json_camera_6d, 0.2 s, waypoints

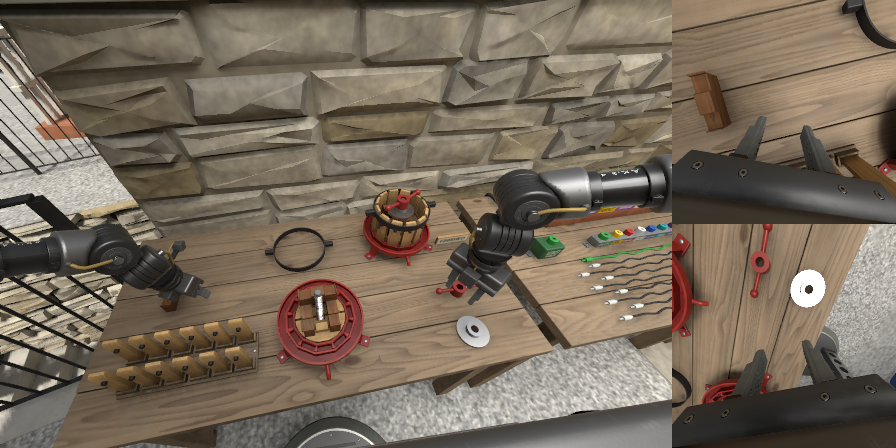R 306 163 621, -1 69 72, 65 55 -52, 50. L -398 194 731, 7 48 87, 96 19 -19, 48. Base. Camera 775, 0 -69 -73
{"right": {"position": [0.306, 0.163, 0.621], "rotation": [0.760, -0.467, 0.452, 0.650, 0.553, -0.522], "gripper": 0.050}, "left": {"position": [-0.398, 0.194, 0.731], "rotation": [0.260, -0.853, 0.452, 0.963, 0.195, -0.186], "gripper": 0.048}, "base": [0.000, 0.000, 0.000]}

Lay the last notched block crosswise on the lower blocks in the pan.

{"right": {"position": [0.307, 0.163, 0.622], "rotation": [0.760, -0.466, 0.452, 0.650, 0.553, -0.522], "gripper": 0.050}, "left": {"position": [-0.465, 0.204, 0.746], "rotation": [0.027, -0.879, 0.476, 1.000, 0.020, -0.021], "gripper": 0.048}, "base": [0.000, 0.000, 0.000]}
